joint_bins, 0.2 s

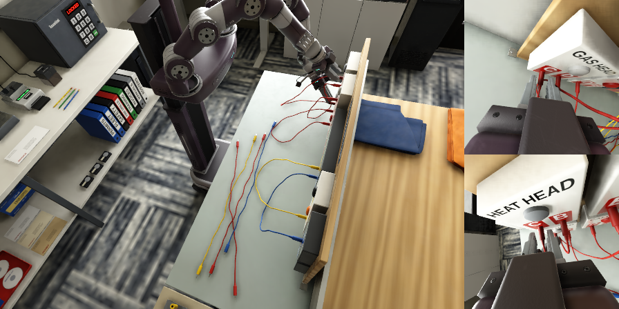R joints -33 48 10 84 72 -10 -36, 597 115 245, 64 21 -74, 0 -96 -28, 23. L joints 2 55 34 77 -37 -34 48, 595 130 89, 64 -32 -70, 1 -91 42, 23. Torso joints 867. Base. Camera 602 -826 1031, -29 47 -84, 92 37 -12

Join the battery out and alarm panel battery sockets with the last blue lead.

125 105 136 149 124 120 137 62 127 101 143 150 152 125 106 62 128 128 128 128
